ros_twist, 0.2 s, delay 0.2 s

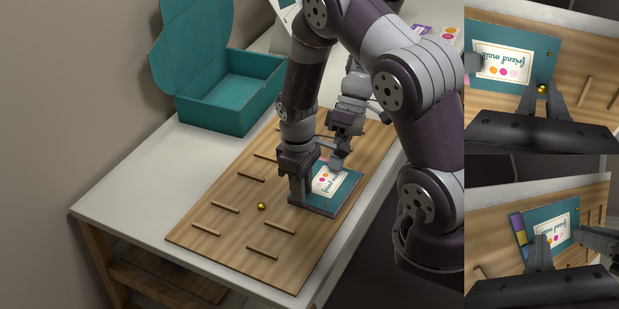R 344 -68 39, 1 59 -81, -1 81 59, 0. L 370 43 41, -1 0 -100, 0 100 0, 21. Base. Camera -53 789 862, 48 -61 -63, -83 -54 -11

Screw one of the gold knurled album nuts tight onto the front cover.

right_twist: {linear: {x: 0.000, y: 0.000, z: 0.000}, angular: {x: 0.00, y: 0.00, z: 0.00}}
right_gripper: {position: 0.000}
left_twist: {linear: {x: -0.068, y: 0.012, z: -0.001}, angular: {x: 0.01, y: 0.01, z: 0.02}}
left_gripper: {position: 0.020}
cmd_vel: {linear: {x: 0.000, y: 0.000}, angular: {z: 0.00}}
